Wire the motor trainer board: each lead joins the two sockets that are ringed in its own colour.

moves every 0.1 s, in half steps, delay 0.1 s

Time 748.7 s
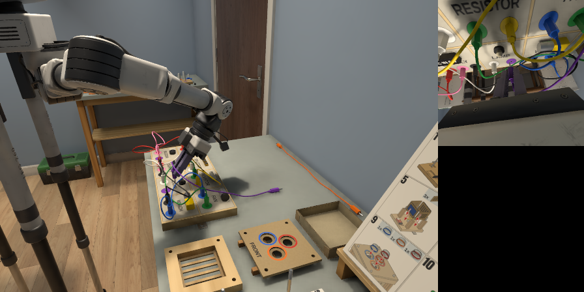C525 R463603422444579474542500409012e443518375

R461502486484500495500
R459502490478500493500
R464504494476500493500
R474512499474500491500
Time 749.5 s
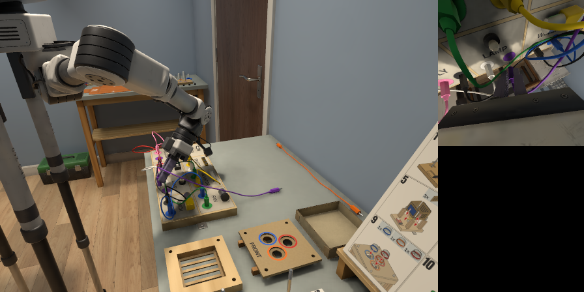C525 R454607420451574454540472413012e448515380

R514502501
R516502501
R514500501
R508500502
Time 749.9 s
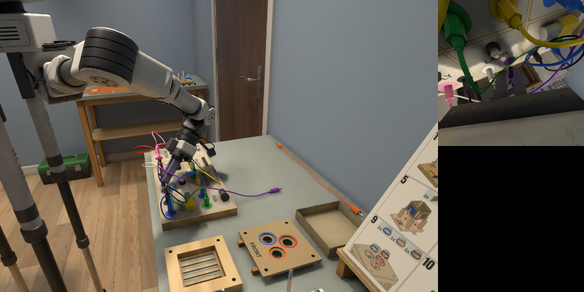C525 R456608421451574454540473413012e449516381

hold
R502500500
hold
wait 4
R500502498504500502500
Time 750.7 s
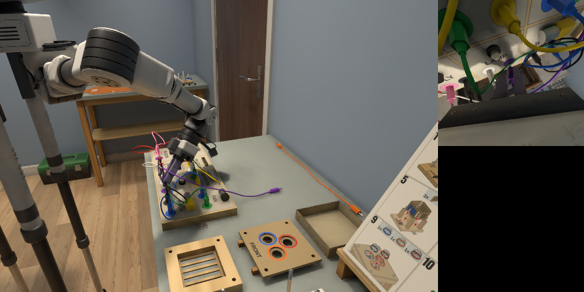C525 R457608421451574454540472413012e449516382

R500504498508500504500
R502504498512500505500
R502502498516500505500
R502504496518500505500
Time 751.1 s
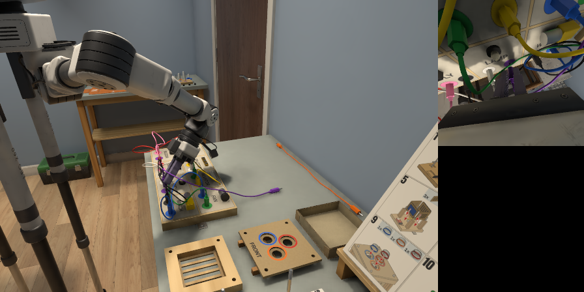C525 R457608420448576460541481411012e447517379

R502506496520500505500
R502506496520500505500e473518469
R502508496520500505500
R500508496516500503500
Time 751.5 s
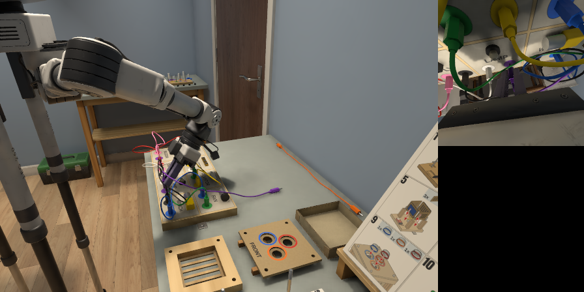C525 R457608419445578471541496409012e442520373

R500506498510500502500
hold
hold
R500504500
R500508500
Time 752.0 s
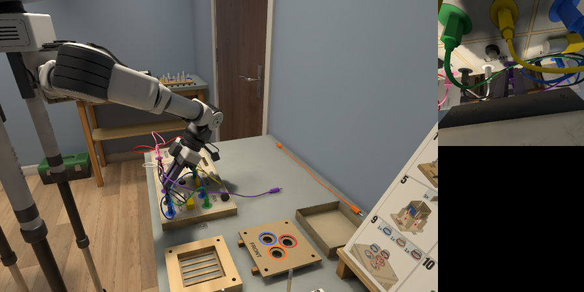C525 R457609419444579474542500409012e440521372

R500514500
R500516500
R500518500
R500522500
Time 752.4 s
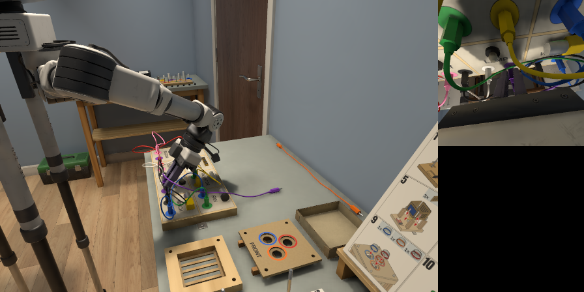C525 R458610419444579474542500409012e441522372

R498526500
R498528500
R502500500500500500500
R500492500
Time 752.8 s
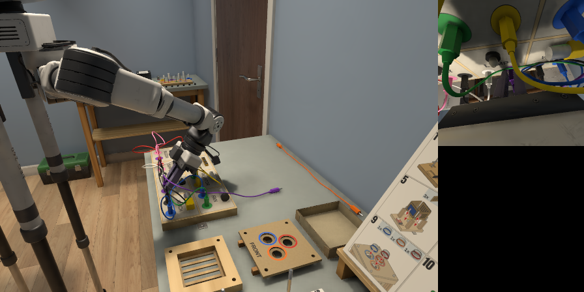C525 R458612419444578474542500409012e442523373

hold
hold
hold
hold
R498494500500500500500
